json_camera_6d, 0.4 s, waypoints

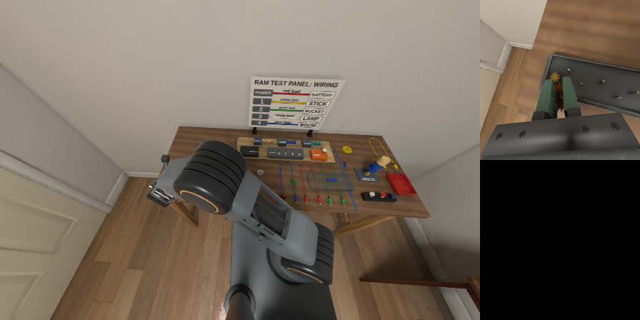R -296 76 704, -23 -17 96, 95 -25 18, 13. Base. Camera 724, 0 -58 -82
{"arm": {"position": [-0.296, 0.076, 0.704], "rotation": [-0.208, -0.952, -0.223, 0.951, -0.251, 0.182], "gripper": 0.013}, "base": [0.000, 0.000, 0.000]}

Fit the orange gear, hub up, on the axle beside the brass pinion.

{"arm": {"position": [-0.296, 0.068, 0.713], "rotation": [-0.216, -0.950, -0.226, 0.947, -0.261, 0.189], "gripper": 0.000}, "base": [0.000, 0.000, 0.000]}
